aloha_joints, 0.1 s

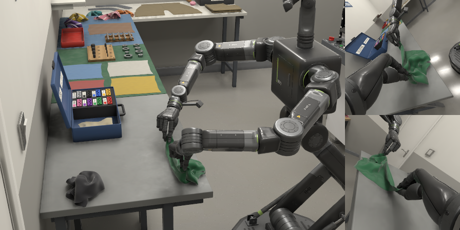R joints 84 31 -106 85 -10 4 93, 573 17 904, 27 46 -85, 43 73 53, 0, tips 16 43 125, 24 51 126, 5 44 124, -10 43 56, -22 42 51. L joints 76 44 -69 57 121 -80 -79, 561 261 929, 2 -17 -98, -6 98 -17, 0, tips 15 -37 127, 25 -49 125, 9 -52 128, -10 -43 56, -22 -42 51. Torso joints 289. Base. Camera 872 1624 1808, -18 -88 -44, -98 20 -1
[1.323, 0.767, -1.205, 1.002, 2.109, -1.392, -1.381, 0.00, 0.015, -0.037, 0.127, 0.025, -0.049, 0.125, 0.009, -0.052, 0.128, -0.010, -0.043, 0.056, -0.022, -0.042, 0.051, 1.473, 0.549, -1.846, 1.478, -0.174, 0.070, 1.625, 0.00, 0.016, 0.043, 0.125, 0.024, 0.051, 0.126, 0.005, 0.044, 0.124, -0.010, 0.043, 0.056, -0.022, 0.042, 0.051, 0.289, 0.000, 0.000, 0.000]

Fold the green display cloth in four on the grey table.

[1.323, 0.767, -1.205, 1.001, 2.110, -1.393, -1.382, 0.00, 0.017, -0.063, 0.118, 0.021, -0.041, 0.122, 0.006, -0.040, 0.121, -0.010, -0.043, 0.056, -0.021, -0.042, 0.051, 1.473, 0.549, -1.846, 1.479, -0.175, 0.070, 1.625, 0.00, 0.017, 0.063, 0.116, 0.020, 0.038, 0.121, 0.005, 0.038, 0.121, -0.010, 0.043, 0.056, -0.022, 0.042, 0.051, 0.289, 0.000, 0.000, 0.000]
